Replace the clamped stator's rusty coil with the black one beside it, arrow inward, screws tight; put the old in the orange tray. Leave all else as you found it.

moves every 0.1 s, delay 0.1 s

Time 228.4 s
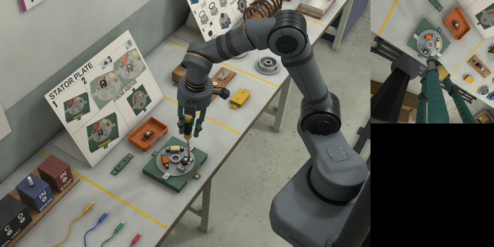C547 R505768497495600507441491581038e560667484

R499502500498555500500
R499502500499555500500
R499502501499556500500
R500502502499556500500
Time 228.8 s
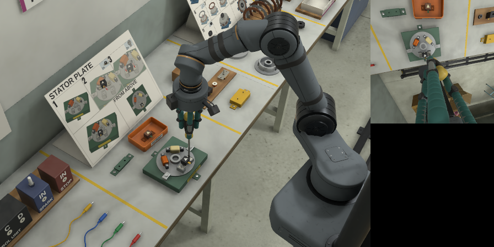C547 R504768498502600509519491598038e555668483

R500502502499555500500e492507505
R500502502499555500500
R501502501499555501500
R501503501499555501500
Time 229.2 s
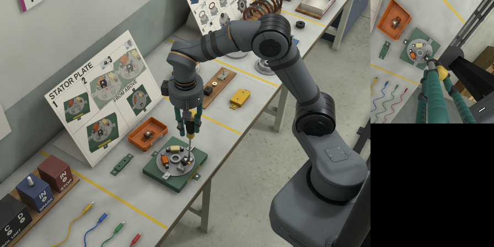C547 R504768498507600504584492553038e552671485

R501503501499556500500
R501503501499556500500
R501503501499556500500
R501503501499556500500
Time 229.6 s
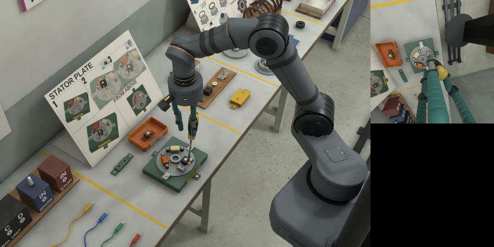C547 R504768499508600498597492476038e551671487

R501503501499553500500
R500503500500534500500
R500503500500514500500
hold
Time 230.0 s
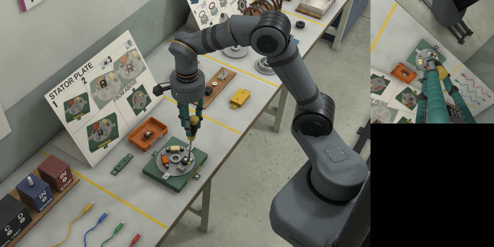C547 R505768499506600494574492433038e552671488

hold
hold
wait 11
R499502500500499500500
R499501500500497500500
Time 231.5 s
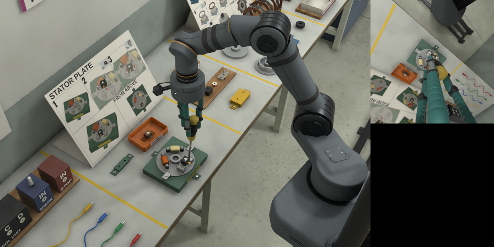C547 R505768499506600494574492433038e552671488

R499493500500497500500
R500483500500496501500
R501479500499486502500
R501483500499474502500
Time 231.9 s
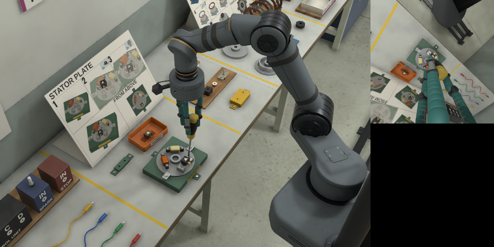C547 R505763499505600495579492439038e554669487

R500492501498463502500
R499498501498454503500
R499500501498451503500
R498500501498450504500
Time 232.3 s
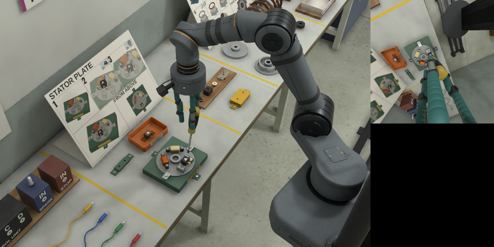C547 R504760499505600495600495493038e555669488

R496500500498450504500
R496500500499450504500e501504503
R496500499499451504500
R496500499499451504500
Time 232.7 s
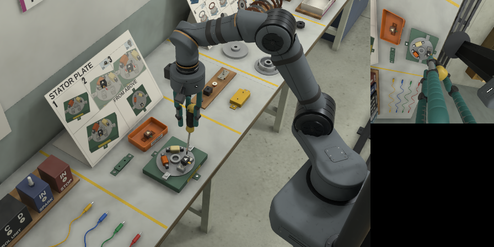C547 R503760500503600495578501563038e555670488

R494500498499450504500
R494500497499450504500
R495500496500450504500
R495500495500450504500
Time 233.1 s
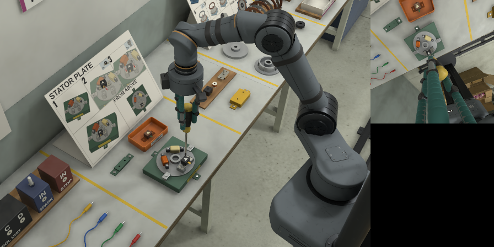C547 R501760498501600494514506599038e555670488

R495500494500450504500
R495500494501450504500
R496499494501451504500
R497499493501451504500
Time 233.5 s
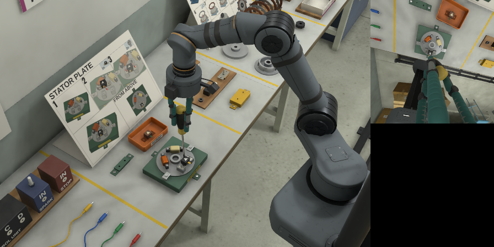C547 R499760496499600494442504582038e554670487

R497499492501450504500
R498500492502450504500
R500499492502450504500
R501499492502450503500
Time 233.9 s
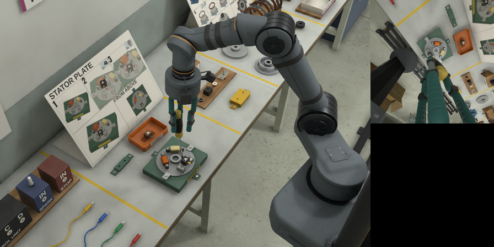C547 R498760493497600494402498521038e555669486

R501499493502451503500
R501500493502451504500
R502500494502454504500
R503500495502460503500
